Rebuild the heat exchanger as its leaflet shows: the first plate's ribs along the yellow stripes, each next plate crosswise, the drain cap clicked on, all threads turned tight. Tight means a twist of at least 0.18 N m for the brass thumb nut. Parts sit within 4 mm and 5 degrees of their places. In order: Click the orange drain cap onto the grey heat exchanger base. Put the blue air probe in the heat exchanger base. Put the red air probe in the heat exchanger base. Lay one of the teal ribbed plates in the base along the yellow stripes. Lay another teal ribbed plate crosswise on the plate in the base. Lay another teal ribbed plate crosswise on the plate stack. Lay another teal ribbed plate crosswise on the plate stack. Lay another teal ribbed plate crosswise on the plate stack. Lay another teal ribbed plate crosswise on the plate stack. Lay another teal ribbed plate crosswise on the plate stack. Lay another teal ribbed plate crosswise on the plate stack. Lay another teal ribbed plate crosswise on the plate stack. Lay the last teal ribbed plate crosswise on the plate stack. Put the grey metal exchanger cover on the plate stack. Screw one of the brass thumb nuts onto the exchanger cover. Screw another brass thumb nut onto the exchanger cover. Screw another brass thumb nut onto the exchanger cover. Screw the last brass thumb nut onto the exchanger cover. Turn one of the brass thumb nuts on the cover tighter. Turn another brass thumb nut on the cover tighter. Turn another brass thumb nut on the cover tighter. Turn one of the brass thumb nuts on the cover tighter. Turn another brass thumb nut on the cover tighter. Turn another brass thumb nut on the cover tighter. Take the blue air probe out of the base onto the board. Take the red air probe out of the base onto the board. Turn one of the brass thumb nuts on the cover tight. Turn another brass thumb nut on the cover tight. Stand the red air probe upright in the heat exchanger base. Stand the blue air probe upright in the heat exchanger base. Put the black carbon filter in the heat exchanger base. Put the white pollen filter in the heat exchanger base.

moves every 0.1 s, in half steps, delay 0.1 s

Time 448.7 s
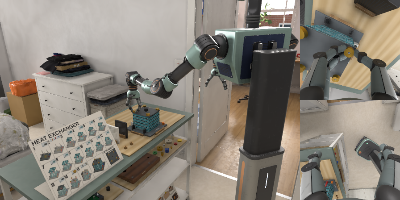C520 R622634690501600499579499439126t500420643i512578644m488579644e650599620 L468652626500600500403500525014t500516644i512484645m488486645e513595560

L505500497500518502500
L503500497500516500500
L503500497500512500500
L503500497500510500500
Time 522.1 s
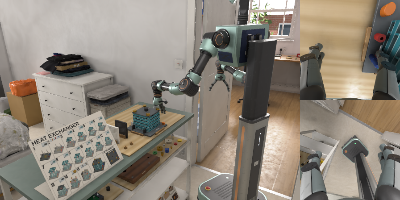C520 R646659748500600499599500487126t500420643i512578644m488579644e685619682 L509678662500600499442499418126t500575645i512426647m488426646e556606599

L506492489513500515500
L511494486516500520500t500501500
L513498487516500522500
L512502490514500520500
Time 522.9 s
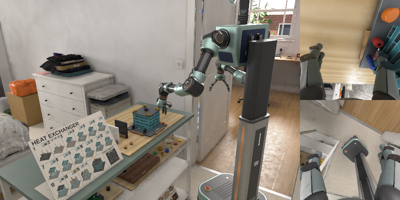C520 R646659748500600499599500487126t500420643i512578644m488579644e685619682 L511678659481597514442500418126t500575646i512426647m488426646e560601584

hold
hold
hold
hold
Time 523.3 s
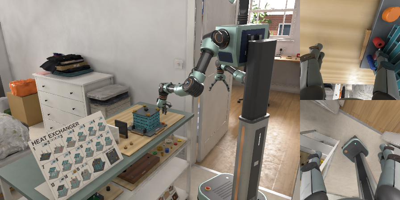C520 R646659748500600499599500487126t500420643i512578644m488579644e685619682 L511678659481597514442500418126t500575646i512426647m488426646e560602584

hold
L500500502502500502500
L497500503
L495498503
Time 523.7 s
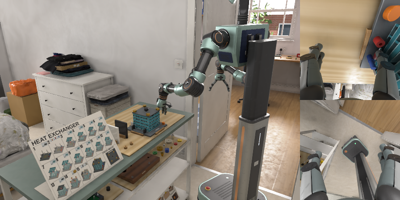C520 R646659748500600499599500487126t500420643i512578644m488579644e685619682 L511679660480597514442500418126t500575646i512426647m488426646e561602585

L493496505
L495498505
L495498505
L495498505
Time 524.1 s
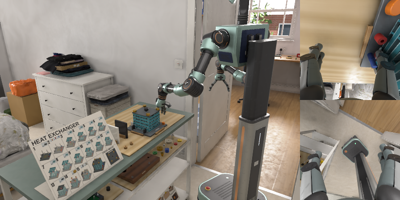C520 R646659748500600499599500487126t500420643i512578644m488579644e685619682 L509679661480597514442500418126t500575646i512426647m488426646e560602586

L495498505
L495498505
L495498503
L497498503
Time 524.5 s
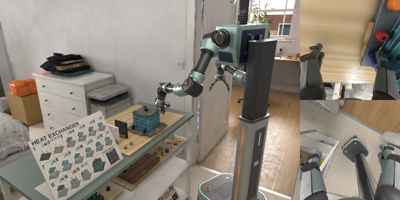C520 R646659748500600499599500487126t500420643i512578644m488579644e685619682 L508678662480597514443500418126t500575646i512426647m488426646e560603588

L502498498t500500499
hold
hold
hold
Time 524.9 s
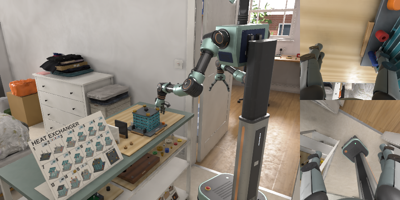C520 R646659748500600499599500487126t500420643i512578644m488579644e685619682 L508678662480597514443500418126t500575645i512426647m488426646e560603588

hold
hold
L506496499t500500501
L511494496
L515494497
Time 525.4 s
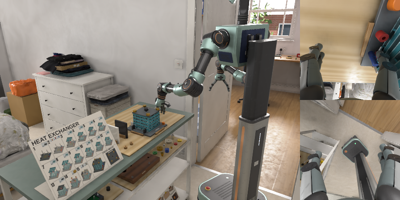C520 R646659748500600499599500487126t500420643i512578644m488579644e685619682 L508678662480597514443500418126t500575645i512426647m488426646e560603587

L516498500
L516504501
L512510501
L506512499
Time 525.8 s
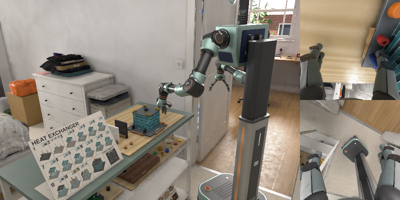C520 R646659748500600499599500487126t500420643i512578644m488579644e685619682 L511679662480597514442500418126t500575646i512426647m488426646e561603586

L502508500
L502504500
L502500498
hold
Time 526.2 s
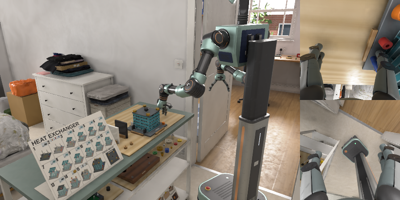C520 R646659748500600499599500487126t500420643i512578644m488579644e685619682 L511681662480597514442500418126t500575646i512426647m488426646e563604587

hold
hold
L500498498
L499498496
hold
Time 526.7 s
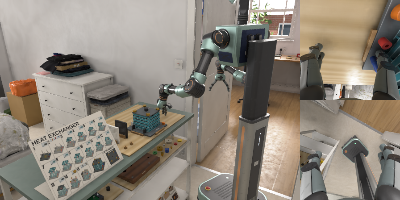C520 R646659748500600499599500487126t500420643i512578644m488579644e685619682 L511681661480597514442500418126t500575646i512426647m488426646e563604587

L501498494
L499498494t500501499
hold
L499498496
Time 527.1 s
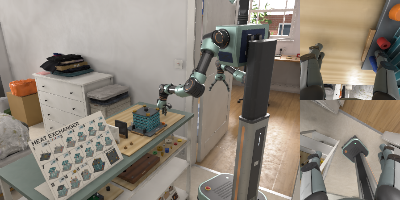C520 R646659748500600499599500487126t500420643i512578644m488579644e685619682 L511681661480597514442500418126t500573646i512426647m488426646e562604586

Lt500504498
hold
Lt500505498
Lt500505498
Lt500506498
hold
L504498499t500506498
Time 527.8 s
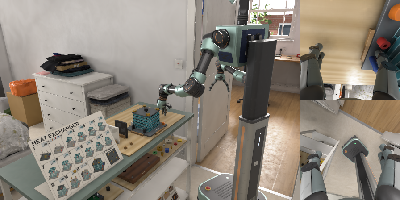C520 R646659748500600499599500487126t500420643i512578644m488579644e685619682 L511681661480597514442500418126t500573646i512426647m488426646e562603586

L508498500
L511498496t500506497
L510498492
L506498489t500504498
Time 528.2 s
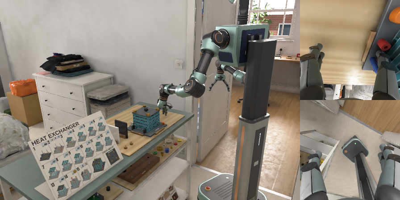C520 R646659748500600499599500487126t500420643i512578644m488579644e685619682 L512681661480597514442500418126t500576645i512426647m488426646e563604586

L504498491
L500498492500500500500t500504499
L497498495t500498501
Lt500496501
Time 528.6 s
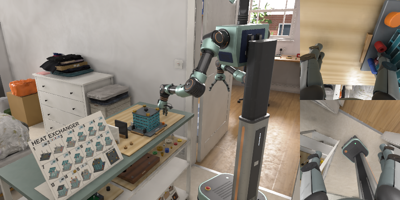C520 R646659748500600499599500487126t500420643i512578644m488579644e685619682 L512681659480597514442500418126t500579644i512426647m488426646e562603584

Lt500497501
Lt500498501
Lt500498501
L502498500
L500498502
hold
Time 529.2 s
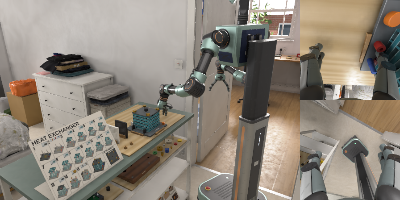C520 R646659748500600499599500487126t500420643i512578644m488579644e685619682 L512681659480597514442500418126t500575646i512426647m488426646e562602584

L497498503
L495498505t500501500
L502498498500500500500
hold
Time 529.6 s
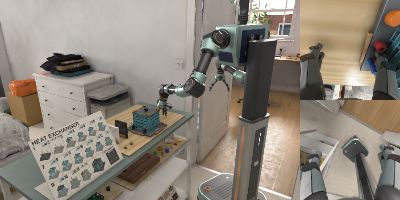C520 R646659748500600499599500487126t500420643i512578644m488579644e685619682 L511681659480597514443500418126t500574646i512426647m488426646e562603585

L502498498500502500500
hold
hold
Lt500500499
hold
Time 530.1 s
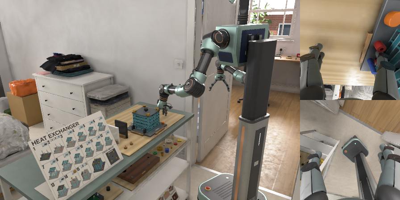C520 R646659748500600499599500487126t500420643i512578644m488579644e685619682 L512681659480597514443500418126t500575646i512426647m488426646e562603585

L500498498t500501499
hold
L498498498
L497498497
L497498497
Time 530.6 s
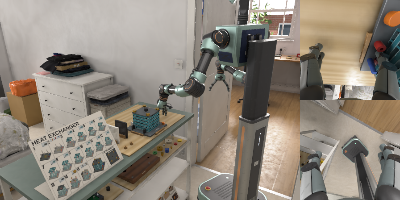C520 R646659748500600499599500487126t500420643i512578644m488579644e685619682 L511681659481597514443500418126t500574645i512426647m488426646e562602585

L495498497t500503499
hold
Lt500504499
Lt500505499
hold
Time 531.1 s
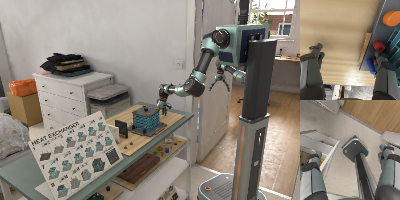C520 R646659748500600499599500487126t500420643i512578644m488579644e685619682 L511680659481597514443500418126t500573646i512426647m488426646e561602585

Lt500506498
Lt500506497
L494500499t500507496
L494500501
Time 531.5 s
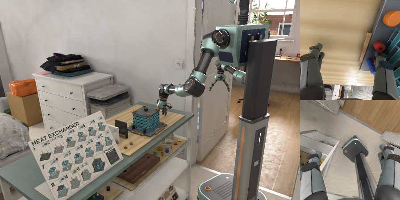C520 R646659749500600499599500487126t500420643i512578644m488579644e685619682 L511680659481597514443500418126t500573647i512426647m488426646e561602585

L494498501
L491498502t500507497
Lt500507497
hold
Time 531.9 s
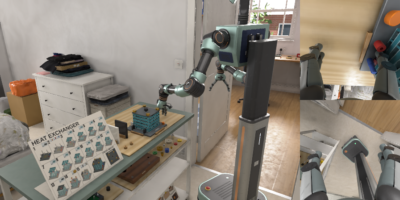C520 R646659748500600499599500487126t500420643i512578644m488579644e685619682 L511680659481597513444500417126t500574646i512426647m488426646e561603585

Lt500507497
L492498500
hold
Lt500508497
L492498500
hold
L493498503
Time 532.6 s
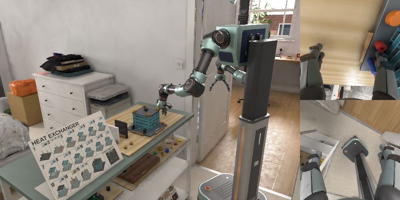C520 R646659748500600499599500487126t500420643i512578644m488579644e685619682 L511680660481597514445501417126t500575646i512426647m488426646e561603586

Lt500507496
L493498503
hold
L493498503
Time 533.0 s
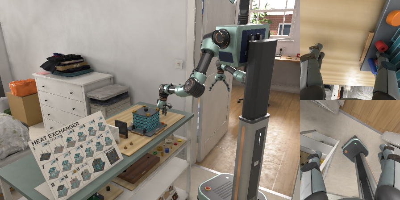C520 R646659748500600499599500487126t500420643i512578644m488579644e685619682 L511681660481597514445501417126t500577645i512426647m488426646e562603586

Lt500505498
L494496501t500504498
hold
Lt500503498
L496496499t500503499
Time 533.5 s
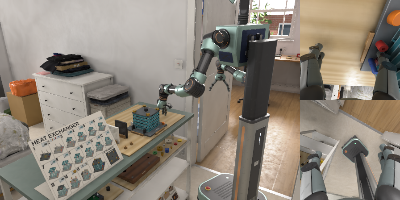C520 R646659748500600499599500487126t500420643i512578644m488579644e685619682 L511681660481597514444501417126t500577644i512426647m488426646e562603586

L500496498t500502499
L503498497
L507500495t500501500
L508498493t500501500
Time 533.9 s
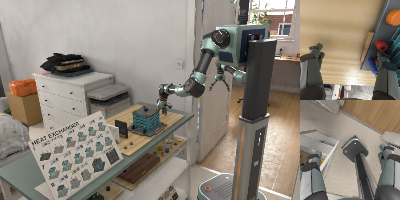C520 R646659748500600499599500487126t500420643i512578644m488579644e685619682 L511680660480597514443500418126t500578644i512426647m488426646e562603586

L506498491t500499500
L504498493t500497501
Lt500497501
Lt500498501
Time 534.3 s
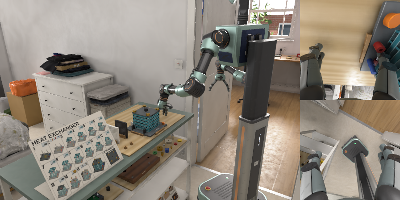C520 R646659748500600499599500487126t500420643i512578644m488579644e685619682 L512681659480597514443500418126t500577644i512426647m488426646e562602584

hold
L502498498
hold
L498498498
hold
L498498500
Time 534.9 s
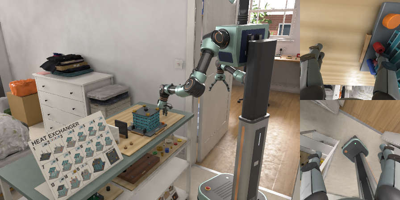C520 R646659748500600499599500487126t500420643i512578644m488579644e685619682 L512681658481597514443500418126t500575645i512426647m488426646e562602584

L498498502
L497498503
L497498503
hold
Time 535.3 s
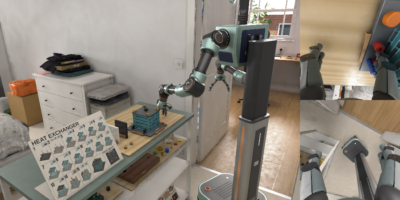C520 R646659748500600499599500487126t500420643i512578644m488579644e685619682 L511681658481597514443500418126t500575645i512426647m488426646e562602585

L497498503
L495498503
L495498503
hold
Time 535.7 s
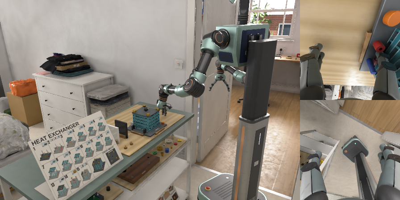C520 R646659748500600499599500487126t500420643i512578644m488579644e685619682 L511681659481597513443500418126t500575645i512426647m488426646e561603585

Lt500501500
hold
hold
L502496498
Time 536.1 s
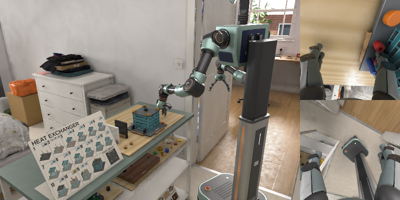C520 R646659748500600499599500487126t500420643i512578644m488579644e685619682 L511681659481597513444500417126t500575646i512426647m488426646e561603586

L507496497
L509488498
L508476500498502498500
L505460507494500490500
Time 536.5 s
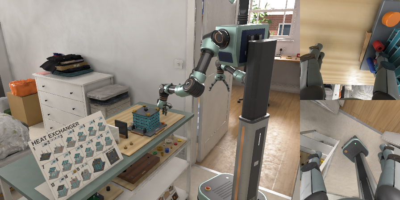C520 R646659748500600499599500487126t500420643i512578644m488579644e685619682 L512679659481597514443500418126t500575646i512426647m488426646e561602584

L499448514491500486500
L485450523487500483500
L472460527484500480500
L463476531482500478500
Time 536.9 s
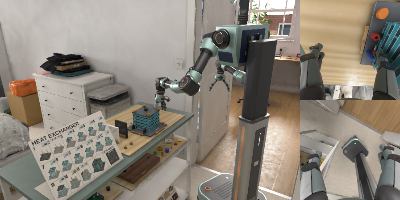C520 R646659748500600500599500487126t500420643i512578644m488579644e685619682 L509670662491599506443500418126t500575646i512426647m488426646e555601589

L458492532485500476500
L461510526486500479500
L467524517487500483500
L480534508490500488500
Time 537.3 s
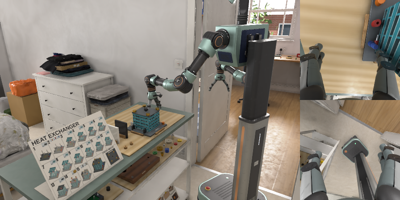C520 R646659749500600499599500487126t500420643i512578644m488579644e685619682 L501670668509599494443500418126t500575646i512426647m488426646e549604609

L490536500493500492500
L497530495497500497500
L501520496
L501510496
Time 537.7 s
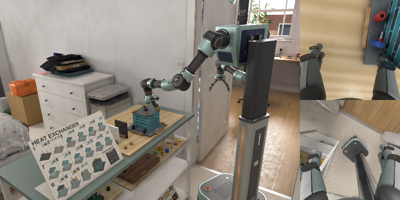C520 R646659748500600499599500487126t500420643i512578644m488579644e685619682 L498677668515598490443500418126t500575646i512426647m488426646e547604621

hold
hold
hold
L500504498495500495500
L500510498490500488500
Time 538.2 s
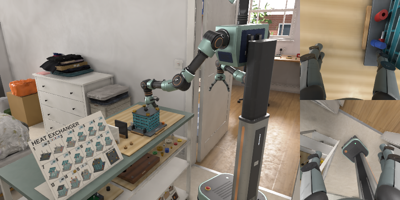C520 R646659748500600499599500487126t500420643i512578644m488579644e685619682 L498678668514599490443500418126t500575646i512426647m488426646e547604621

L500510498489500485500
L505506497491500486500
L508502493494500490500
L512498492495500495500
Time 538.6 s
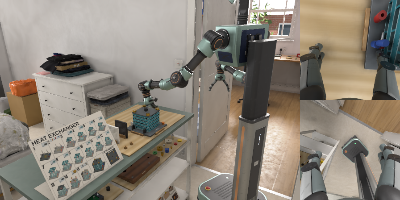C520 R646659749500600499599500487126t500420643i512578644m488579644e685619682 L498681668524596483443500418126t500575646i512426647m488426646e545602631

L512496490
L512498490
L512498492t500500499
L510496494
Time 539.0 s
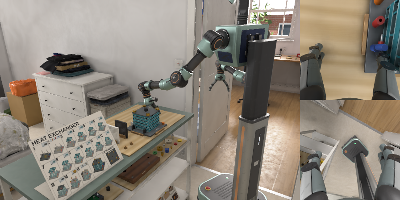C520 R646659748500600499599500487126t500420643i512578644m488579644e685619682 L500681666526595481443500418126t500575646i512426647m488426646e545602630

L508498493
L507498495
hold
Lt500501500
